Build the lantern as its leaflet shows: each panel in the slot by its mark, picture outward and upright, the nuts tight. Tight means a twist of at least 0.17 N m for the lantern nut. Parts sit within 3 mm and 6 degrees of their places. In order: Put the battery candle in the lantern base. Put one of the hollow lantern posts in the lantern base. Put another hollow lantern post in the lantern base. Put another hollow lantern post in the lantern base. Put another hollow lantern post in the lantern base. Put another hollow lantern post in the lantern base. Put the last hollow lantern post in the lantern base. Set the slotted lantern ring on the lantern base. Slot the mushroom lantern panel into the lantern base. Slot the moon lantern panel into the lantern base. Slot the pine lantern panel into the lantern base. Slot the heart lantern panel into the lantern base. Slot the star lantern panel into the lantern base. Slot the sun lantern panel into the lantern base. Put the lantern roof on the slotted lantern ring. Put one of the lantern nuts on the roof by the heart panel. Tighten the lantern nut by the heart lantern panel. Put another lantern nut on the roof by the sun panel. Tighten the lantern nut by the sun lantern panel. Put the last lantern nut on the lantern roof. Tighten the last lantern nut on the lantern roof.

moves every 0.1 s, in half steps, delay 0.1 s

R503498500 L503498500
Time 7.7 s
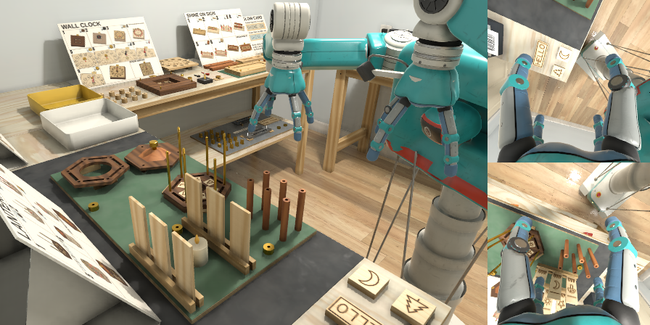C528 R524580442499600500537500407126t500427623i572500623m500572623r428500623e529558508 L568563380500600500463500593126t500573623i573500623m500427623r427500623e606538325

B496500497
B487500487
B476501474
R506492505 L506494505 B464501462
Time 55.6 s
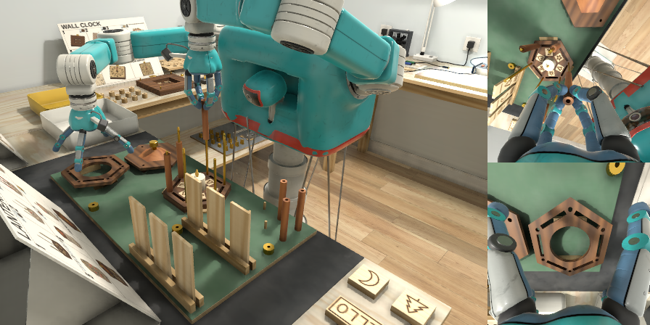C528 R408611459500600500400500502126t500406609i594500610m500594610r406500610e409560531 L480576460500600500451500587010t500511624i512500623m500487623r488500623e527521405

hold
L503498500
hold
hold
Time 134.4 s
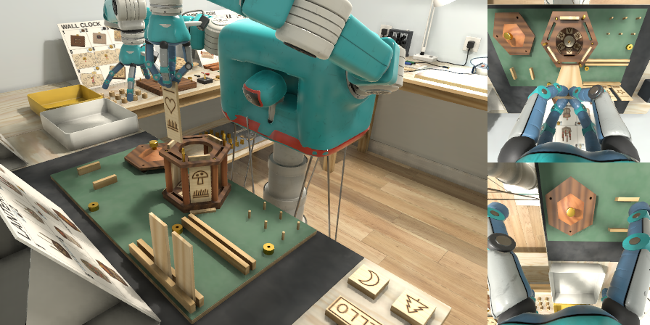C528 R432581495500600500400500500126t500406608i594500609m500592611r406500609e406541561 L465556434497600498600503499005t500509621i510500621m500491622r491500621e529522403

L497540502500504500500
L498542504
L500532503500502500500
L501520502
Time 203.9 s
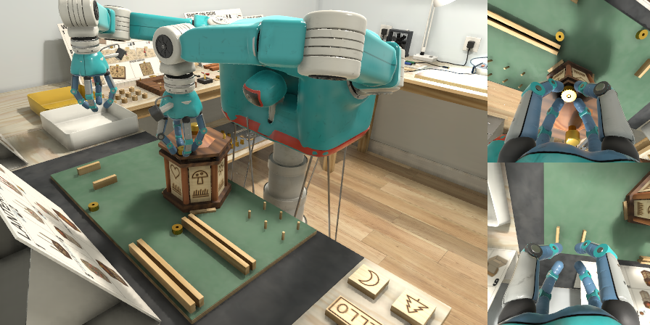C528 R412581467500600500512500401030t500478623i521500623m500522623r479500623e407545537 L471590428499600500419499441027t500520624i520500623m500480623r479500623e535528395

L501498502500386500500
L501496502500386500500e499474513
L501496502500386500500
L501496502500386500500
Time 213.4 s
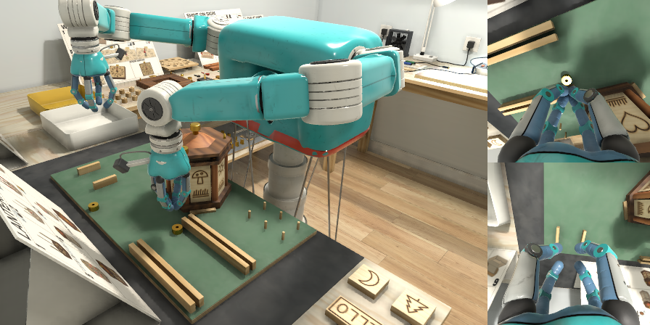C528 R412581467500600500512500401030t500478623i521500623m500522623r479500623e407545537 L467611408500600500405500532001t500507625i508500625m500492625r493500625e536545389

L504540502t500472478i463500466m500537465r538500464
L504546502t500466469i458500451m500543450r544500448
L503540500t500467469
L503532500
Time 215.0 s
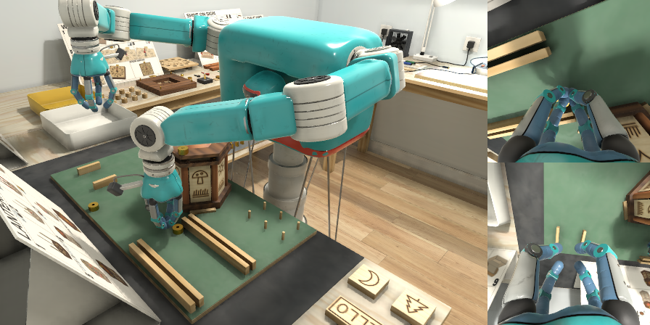C528 R412581467500600500512500401030t500478623i521500623m500522623r479500623e407545537 L463622408500600500405500532000t500504623i505500623m500495623r495500624e532552392

hold
hold
L503494500500474500500t500469471i459500453m500541453r542500450
L503488500498446501500t500478480i468500468m500532468r534500466
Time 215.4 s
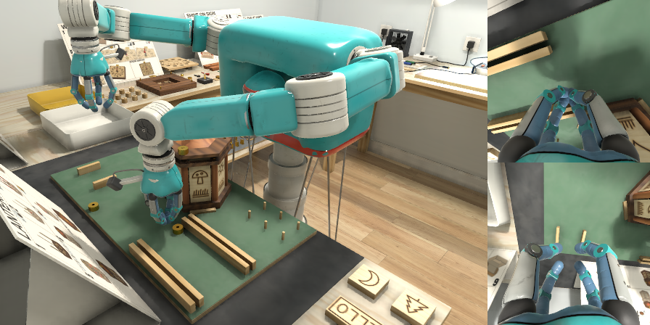C528 R412581467500600500512500401030t500478623i521500623m500522623r479500623e407545537 L462620408500600500404500530000t500504623i505500623m500495623r495500624e532551392

L506484501498424501500t500499495i492500491m500507491r509500490
L506484501500410500500t500515500i513500500m500486500r486500499
L507484500500402500500t500516501i516500501m500484501r484500500
L507482500500400500500
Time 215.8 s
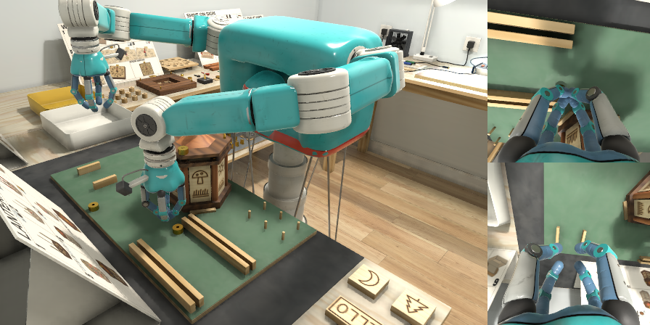C528 R412581467500600500512500401030t500478623i521500623m500522623r479500623e407545537 L463618407500600500404500471009t500512622i510500621m500490621r490500622e533549391

L506482501498402501500
L506482501498404501500
L506486501500420500500
L506488501500440500500
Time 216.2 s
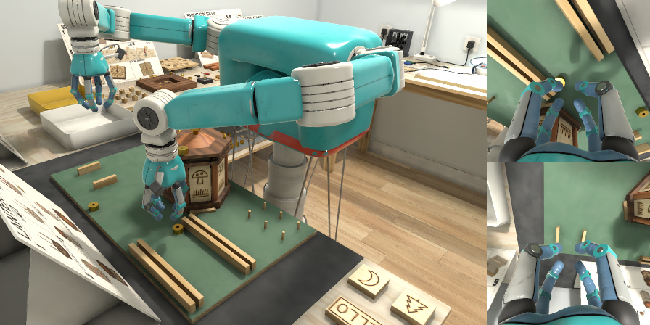C528 R412581467500600500512500401030t500478623i521500623m500522623r479500623e407545537 L464615407499600500447499415029t500522623i522500623m500479623r479500623e534546391

L503492500500466500500
hold
hold
hold
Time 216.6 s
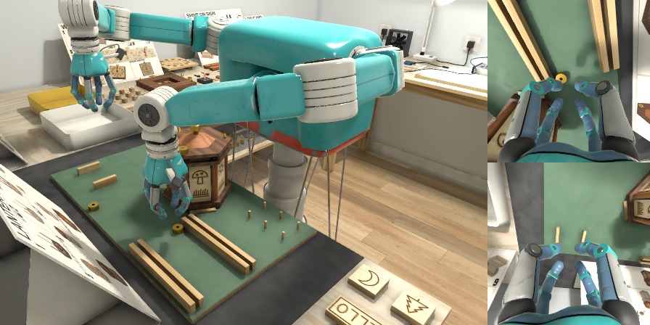C528 R412581467500600500512500401030t500478623i521500623m500522623r479500623e407545537 L465614407500600500466500406030t500522623i522500623m500479623r478500623e534545391

L514486500500496500500t500495500i495500500m500506500r505500500
L526478499500494500500
L520482498500496500500t500495500i494500500m500506500r505500500
Lt500495500i494500500m500506500r506500500
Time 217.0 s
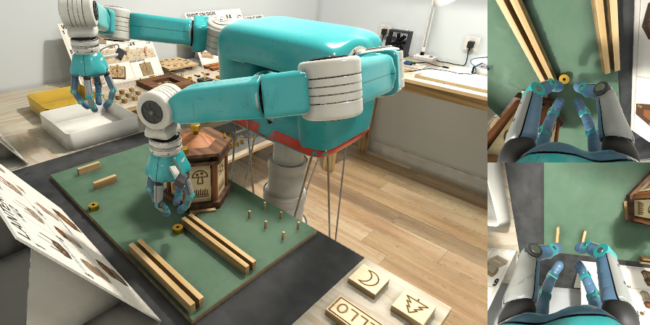C528 R412581467500600500512500401030t500478623i521500623m500522623r479500623e407545537 L468611407500600500468500405021t500517623i518500623m500483624r482500623e537543389

L501498502t500495500i494500500m500506500r506500500
Lt500495500i494500499m500506499r506500499
Lt500495500i494500499m500507499r506500499
Lt500495500i494500500m500506500r505500500
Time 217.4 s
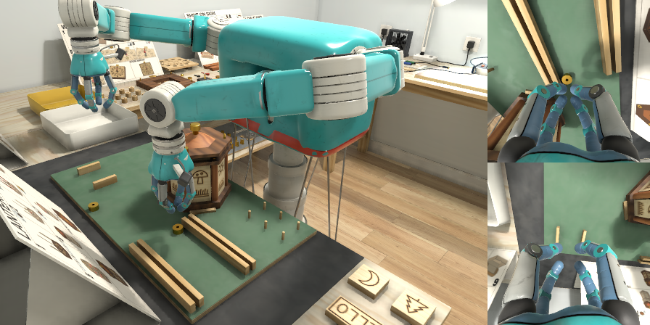C528 R412581467500600500512500401030t500478623i521500623m500522623r479500623e407545537 L468611407500600500468500405008t500511623i512500623m500489623r488500623e537543389

Lt500495500i495500500m500505500r505500500
Lt500495500i495500500m500505500r505500500
Lt500495500i494500499m500505499r506500499
Lt500491495i485500492m500515491r514500492
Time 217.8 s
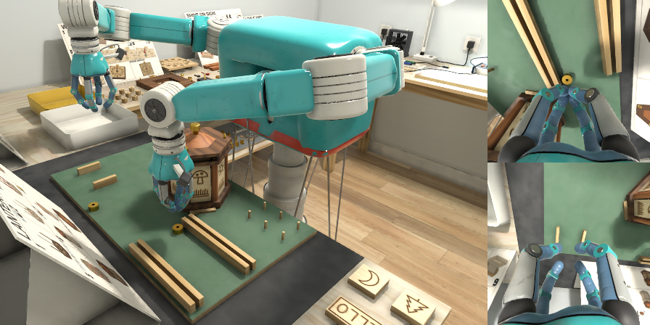C528 R412581467500600500512500401030t500478623i521500623m500522623r479500623e407545537 L468611407500600500468500405001t500507624i508500625m500493625r492500624e537543389

L503510500t500478485i468500476m500532475r531500476
L503532500t500469472i458500455m500542455r541500456e496512501
L503544500t500467469i457500449m500543449r542500451
L500542500t500468470i458500450
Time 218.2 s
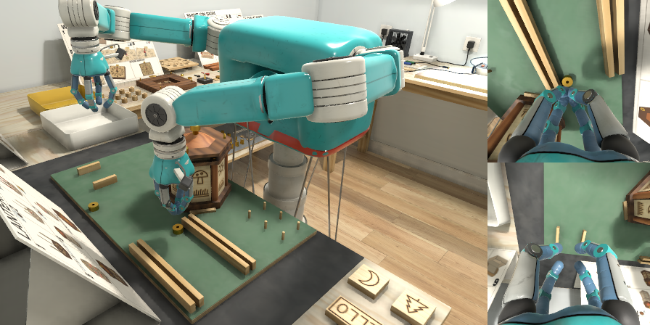C528 R412580467500600500512500401030t500478623i521500623m500522623r479500623e407545538 L468616407500600500468500405000t500504623i506500624m500495623r494500623e537546389

L501536502m500542450
L501530502
L501518502
L501506502
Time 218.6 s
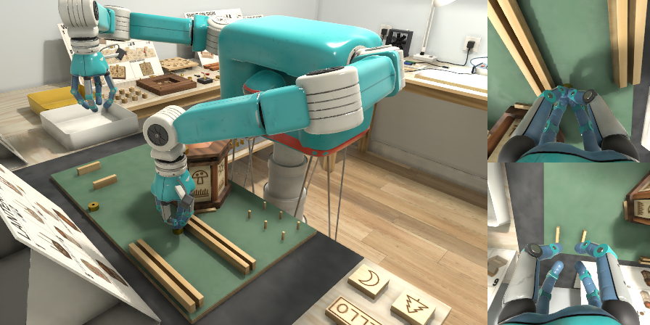C528 R412581467500600500512500401030t500478623i521500623m500522623r479500623e407545538 L468623406500600500468500405000t500504623i505500623m500496623r494500623e536549389

L497506500
L487506495
L480506492
L477506489i458500451r541500452
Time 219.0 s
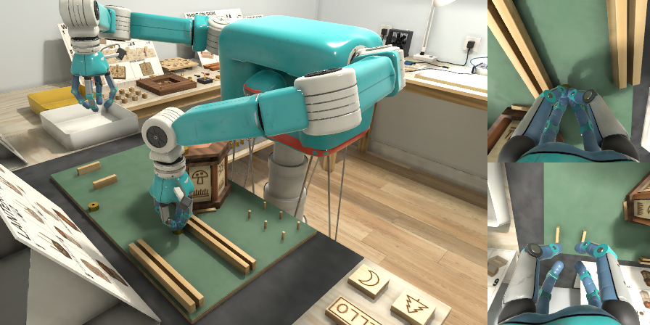C528 R412581468500600500512500401030t500478623i521500623m500522623r479500623e407545538 L466624406500600500468500405000t500504623i505500623m500496623r494500623e534550390

L483504493
L492500496
L499494498
L502482499
